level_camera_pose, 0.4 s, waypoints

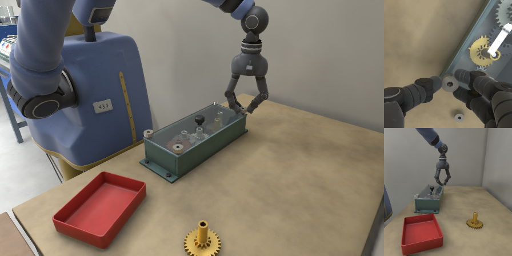R 174 357 797, -1 100 -1, -97 -1 26, 17, tips 0 -20 176, 15 19 178, -15 19 178. Base. Camera 1283, 0 48 88, 100 0 0
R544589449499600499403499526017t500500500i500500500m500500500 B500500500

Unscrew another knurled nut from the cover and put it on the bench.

R544589450500600499420499440002t500510496i500492497m500490497
